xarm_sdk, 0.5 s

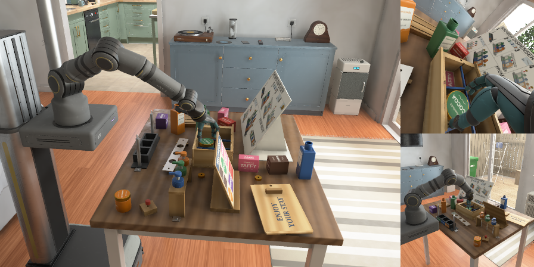R 582 69 83, 0 -1 -100, 70 71 -1, 61, tips 12 1 105, 17 76 106, 4 75 105. Base. Camera 666 -1124 692, -8 89 -44, 100 10 1
arm.set_servo_cartesian([581.8, 69.4, 83.2, -179.6, 0.5, 135.4])
arm.set_gripper_position(646)
arm.move_thumb(11.8, 1.2, 104.7)
arm.move_index(17.4, 75.6, 105.7)
arm.move_middle(3.9, 74.6, 105.2)
base.move(0.0, 0.0, 0.0)

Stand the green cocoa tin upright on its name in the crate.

arm.set_servo_cartesian([581.8, 69.5, 123.9, -179.5, 0.5, 135.4])
arm.set_gripper_position(645)
arm.move_thumb(11.6, 1.3, 104.7)
arm.move_index(17.3, 75.8, 105.7)
arm.move_middle(3.9, 75.2, 105.1)
base.move(-0.1, 0.2, 0.0)
